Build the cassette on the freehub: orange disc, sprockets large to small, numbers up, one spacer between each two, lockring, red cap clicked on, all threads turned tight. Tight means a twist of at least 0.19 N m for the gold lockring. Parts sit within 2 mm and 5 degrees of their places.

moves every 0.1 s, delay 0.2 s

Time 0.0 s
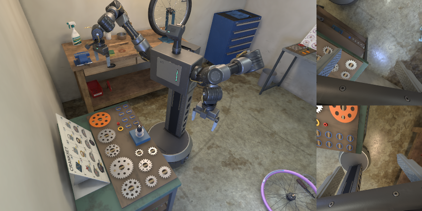C543 R412669534500600500420500560110e429599597 L574688417500600500580500441110e624610455

hold
B500500503
B500500510
B500500520
B500500530
L502500500 B500500539
B500500547
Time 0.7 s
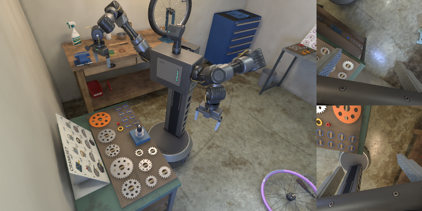C543 R413669529500600500417500556110e428599593 L580688418501600500583500444110e627610457

R501500499 L502500500 B500500555
R501500499 B500500562
B500500567
B500500572
R501499500 L501500501 B500500575
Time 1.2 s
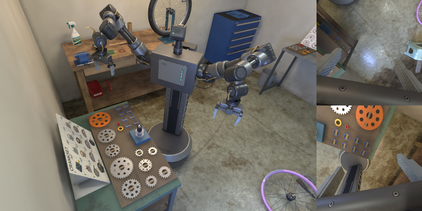C543 R422669505500600500409500541110e425599569 L607688426500600500591500460110e647610474

B500500579
B500500580
B500500579
R500500500 B500500578
B500500575
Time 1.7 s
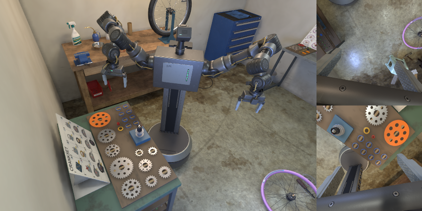C543 R449669468500600500400500510110e430599534 L649688452500600500600500491110e670610507

B500500571
L500500500 B500500564
B500500559
B500500553
B500500545
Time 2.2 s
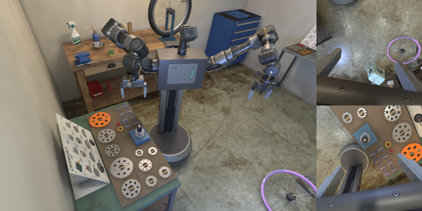C543 R480669445500600500402500482110e444599502 L676689484500600500598500518110e682610543

R498500501 L499499499 B500500536
B500500526
B500500517
R498500500 L498500499 B500500508
B506500501
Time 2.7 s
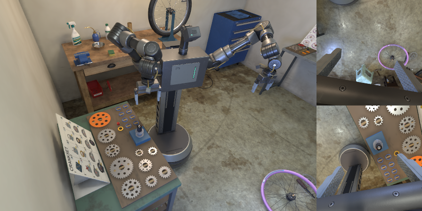C543 R497669437500600500405500469110e456599487 L686688502500600500595500531110e684610564

B517500499
B529500499
B540500500
B550500500
B556500500
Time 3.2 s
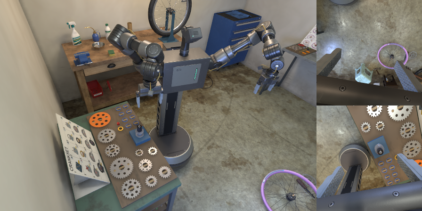C543 R500669429500600499405500468110e459599479 L689688496500600500595500532110e686610559

B560500500
B563500500
B562500500
B557500500
B552500500
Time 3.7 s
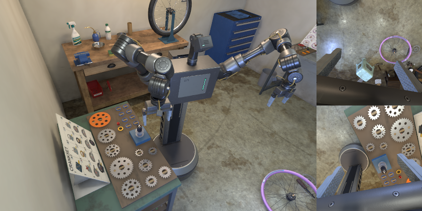C543 R511669397500600500405500468110e469599450 L700688464500600500595500533110e696610530

B543500500
B532500500
B520500500
B509500500
B502500497
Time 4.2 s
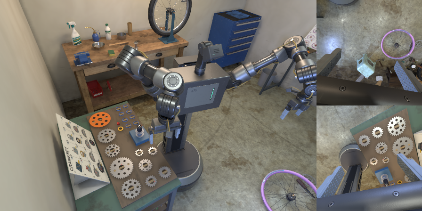C543 R519669374500600500405500468110e477599425 L708689441500600501595500533110e705610505

R499499503 B499500491
B499500484
B500500477
R499501498 L499500497 B500500470
B500500465
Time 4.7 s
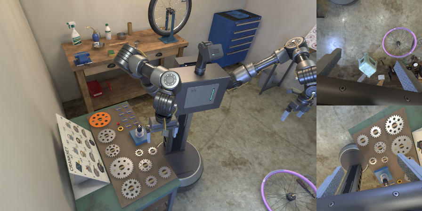C543 R516669375500600500405500470110e476599425 L707688438500600500595500530110e705610500

B500500459
R499499502 B500500453
B500500448
R499500500 B500500442
L499500499 B500500438
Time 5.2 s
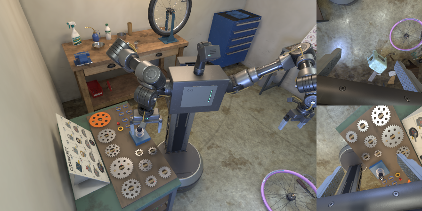C543 R496669386500600500401500486110e465599439 L694688416500600500599500514110e703610480

B500500434
R499500501 B500500429
B500500427
B500500423
B500500422
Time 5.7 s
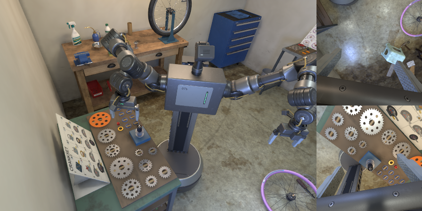C543 R468669408500600500401500511110e453599467 L667688387500600500599500489110e693610448

B500500421
L500500500 B500500417
B500500417
B500500416
R500500501 B500500416
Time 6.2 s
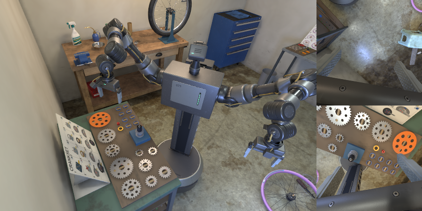C543 R445669439500600500408500538110e447599504 L631688365500600500593500462110e671610414

B500500418
B500500419
B500500421
B500500423
B500500426
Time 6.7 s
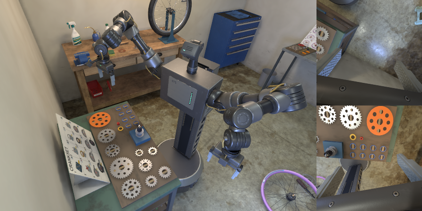C543 R431669482500600500424500565110e453599543 L584688353501600500576500435110e637610387

B500500429
B500500433
B500500437
R501499499 B500500441
B500500446
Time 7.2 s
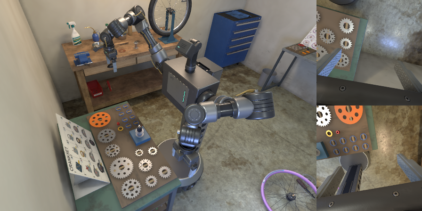C543 R431669525500600500447500585110e468599574 L537688355501600500553500415110e601610373

B500500451
L501500499 B500500456
B500500463
R500500499 B500500469
L501500500 B500500475
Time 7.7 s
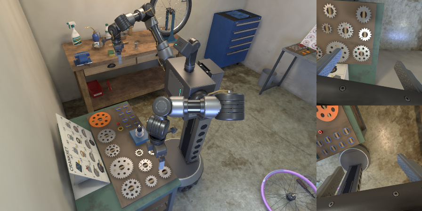C543 R437669551500600500465500594110e484599593 L510688364501600500536500407110e574610369

L501500500 B500500482
B500500488
R500500499 L501500499 B500500494
hold
hold
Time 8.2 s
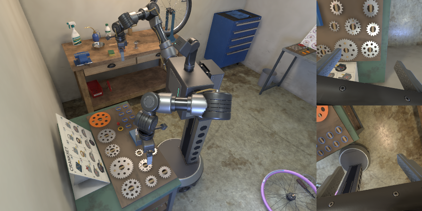C543 R441669561500600500472500596110e492599600 L500688369500600500529500404110e563610369

hold
hold
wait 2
R500499501
R499498503498500501500
R499497506497500501500
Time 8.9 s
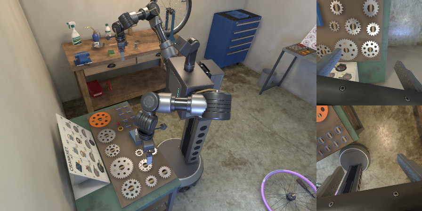C543 R441669560500600500472500596110e492599600 L500688369500600500529500404110e562610369

R499495509495500501500
R498494512494500502500
R497493515492500503500e512506522
R497492517491500503500e515508525
R498492519489499504500e516512529
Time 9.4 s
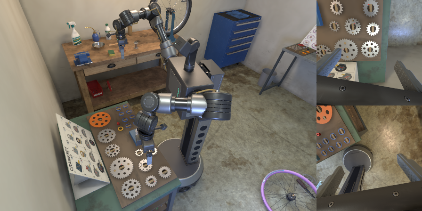C543 R440667564498600494472506596110e494601605 L500688369500600500529500404110e562610369

R497492521488499505500e517516532
R497493523487498506500e517520535
R496494524485498506500e517524536
R496496524484497507500e517528537
R496497524483496508500e517533537
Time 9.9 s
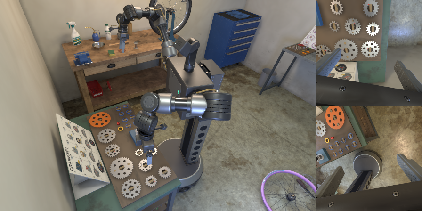C543 R439663573491596474469522593110e502608620 L500688369500600500529500404110e562610369

R496499522482495509500e515538537
R495501520481495509500e512544535
R493504518480494510500e508549533
R491506514480492512500e504554530
R489508509479491513500e499558526
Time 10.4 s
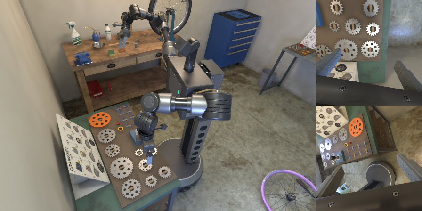C543 R436662586481579442456546577110e510626639 L500688369500600500529500404110e562610369

R487509503479490514500e493561520
R485509495479489515500e487563514
R483508487479488516500e479564507
R481506479479488517500
R480504470479487518500e466562493
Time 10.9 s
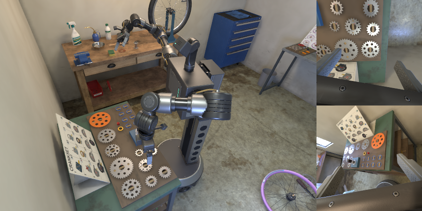C543 R430667588478546414432556548110e508655651 L500688369500600500529500404110e562610369

R479501461479485519500e459556483
R478497451480484519500e451548474
R478498441482485517500
R479503430485485515500
R481512422490484511500
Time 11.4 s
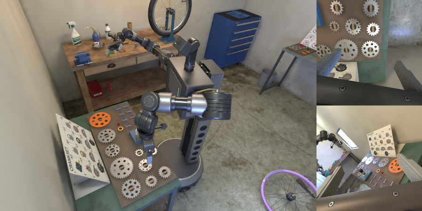C543 R421668572491511401411543512110e490684645 L500688369500600500529500404110e562610369

R485523419497485507500
R491533422503487504500
R497540426507488502500e461495456
R501542433510488502500
R505543439513489503500
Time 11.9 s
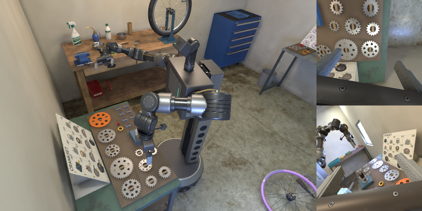C543 R412678529521499402406527480110e462694621 L499688369500600500529500404110e562610369

R508544443515489504500
R510543449516489506500e476477457 L500500500
R510540456517489508500
R509537465518490510500
R507535473518491511500
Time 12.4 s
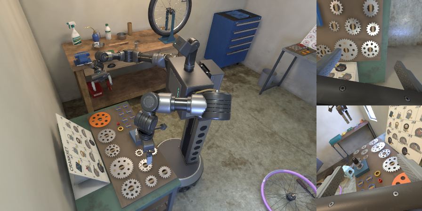C543 R416699500540523411409526466110e447686598 L499689369501600500529500404110e562610369

R503531481518491512500
R500528488519491513500
R496524495519492514500e497463464
R493519501518493514500
R489513506517493514500
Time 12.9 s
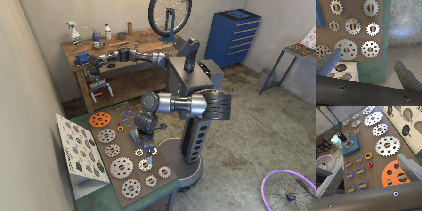C543 R418714489545554429411520459110e441672576 L500688369500600500529500404110e562610369

R486508509516494514500
R483504512516495514500
R482500514515495514500
R482496515514496513500
R483492516513497512500
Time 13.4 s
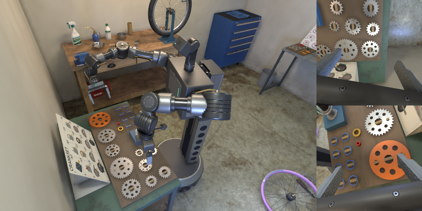C543 R411721493534583456412511453110e442656561 L500688369500600500529500404110e562610369

R483490516512497511500
R484489514511497510500
R486489512509498509500
R487489511508499508500
R490490510506499506500
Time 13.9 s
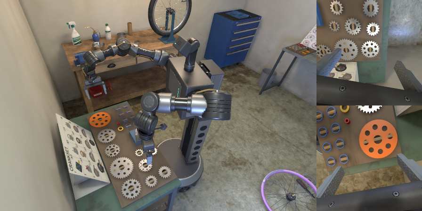C543 R402716500518595476414503449110e445645550 L500688369500600500529500404110e562610369

R492491508505499505500
R495493506504499503500
R497496503502500502500
R499498501501500501500
R500500500
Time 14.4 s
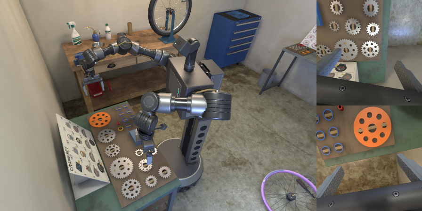C543 R398712504510598485415500448110e448640546 L500688369500600500529500404110e562610369

hold
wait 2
L501499499500500501500
L502498498501500502500
L502497497501500503500
L503497495502500504500
